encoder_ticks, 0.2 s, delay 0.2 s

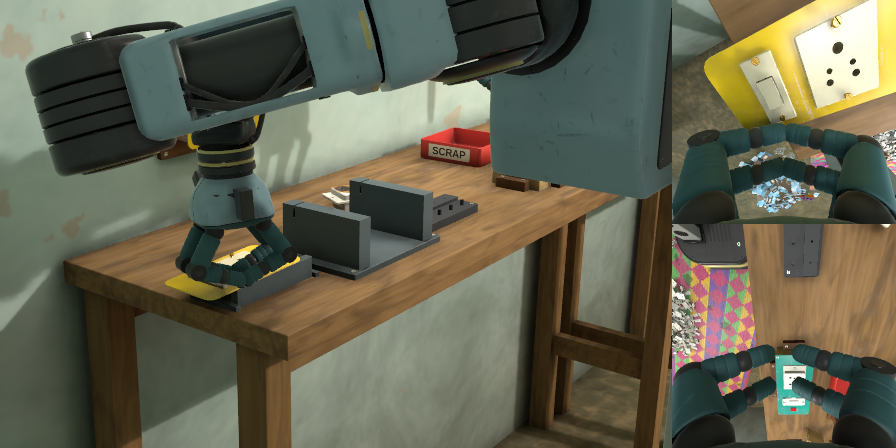R joints 104 91 -104 108 -90 89 -163, 394 -432 144, 0 0 -100, 100 0 0, 14, tips 19 -15 109, 19 15 109, -19 15 109, -19 -15 110. L joints 71 44 -90 110 -102 86 -48, 398 158 26, -10 1 -100, -41 -91 3, 0, tips 19 6 104, 19 -4 104, -19 -5 103, -19 5 103. Torso joints 673. Base. Camera -313 898 434, 59 -75 -31, -79 -62 0
3227,3088,860,3278,1025,3061,190,14,19,-15,109,19,15,109,-19,15,109,-19,-15,110,2859,2548,1028,3299,882,3029,1505,0,19,6,104,19,-4,104,-19,-5,103,-19,5,103,673,0,0,2048

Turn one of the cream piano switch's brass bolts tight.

3227,3088,860,3278,1025,3060,190,13,19,-15,109,19,15,109,-19,16,109,-19,-15,110,2862,2536,1029,3285,884,3035,1509,27,19,21,108,19,-21,109,-19,-22,109,-19,21,109,673,0,0,2048
